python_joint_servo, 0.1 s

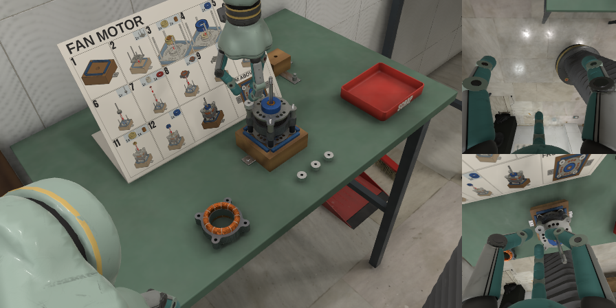R joints 105 31 -109 65 -106 103 -17, 617 -260 159, 0 0 -100, -96 -27 0, 24, tips 0 -20 147, 17 10 146, -18 10 147. L joints 114 44 -104 85 -112 115 -88, 539 290 231, 0 0 -100, 0 -100 0, 142, tips 0 82 147, 71 -41 147, -71 -41 147. Torso joints 350. Base. Camera 377 362 676, 29 -63 -72, -93 -35 -7
right.servo_j([1.835, 0.544, -1.898, 1.141, -1.850, 1.803, -0.290])
right.gripper.move(0.024)
right.move_thumb(0.000, -0.020, 0.147)
right.move_index(0.017, 0.010, 0.146)
right.move_middle(-0.018, 0.010, 0.147)
left.servo_j([1.985, 0.761, -1.814, 1.492, -1.948, 2.009, -1.532])
left.gripper.move(0.142)
left.move_thumb(0.000, 0.082, 0.147)
left.move_index(0.071, -0.041, 0.147)
left.move_middle(-0.071, -0.041, 0.147)
torso.move(0.350)
base.move(0.000, 0.000, 0.000)

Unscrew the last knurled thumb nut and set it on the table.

right.servo_j([1.821, 0.547, -1.894, 1.146, -1.854, 1.785, -0.277])
right.gripper.move(0.025)
right.move_thumb(0.000, -0.021, 0.147)
right.move_middle(-0.018, 0.010, 0.146)
left.servo_j([1.984, 0.761, -1.814, 1.491, -1.948, 2.009, -1.533])
